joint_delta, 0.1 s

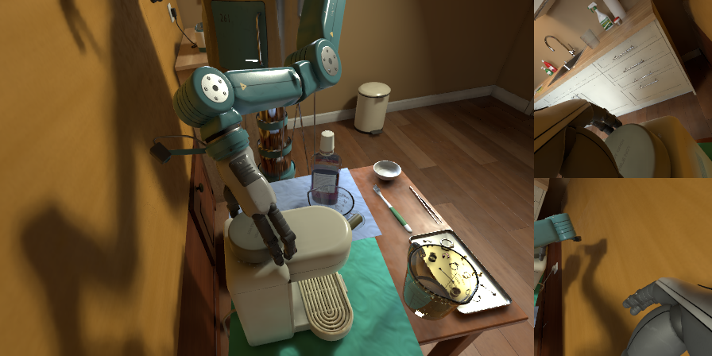R joints 148 3 -101 108 -76 76 -79, 342 56 570, 0 0 -100, 100 0 0, 96, tips 15 -12 123, 21 106 124, 4 106 125. L joints 53 19 -20 61 -8 -98 76, 592 401 274, 1 -1 -100, -24 -97 1, 96, tips 15 14 122, 21 -108 123, 4 -109 124. Torso joints 424. Camera 790 607 632, -58 -49 -65, -58 81 -9

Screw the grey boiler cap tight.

R500499501500501500501500 L526477501448471476553500t500500500i500500500m500500500
